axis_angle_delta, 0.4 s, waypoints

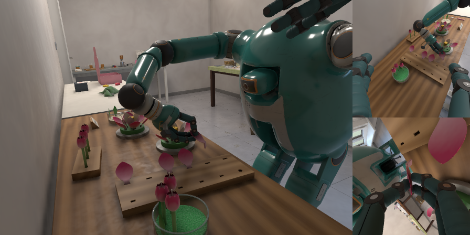R 392 -19 876, -77 2 -64, 56 -46 -69, 0, tips 0 -8 145, 12 6 146, -12 6 146. L 392 315 1175, 51 -70 -50, -84 -52 -13, 126, tips 0 75 145, 12 -74 147, -12 -74 147. Base. Camera 716 597 1159, -38 -87 -31, -91 42 -6

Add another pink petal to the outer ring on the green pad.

right position: 0.6 -2.1 0.2; rotation: -0.01 -0.06 1.00 51.9; thumb: 0.0 0.4 -0.2; index: 0.0 -0.4 -0.2; middle: 0.0 -0.3 -0.1
left position: 0.0 0.0 0.0; rotation: -0.87 -0.28 -0.40 0.1
base: 0.0 0.0 0.0
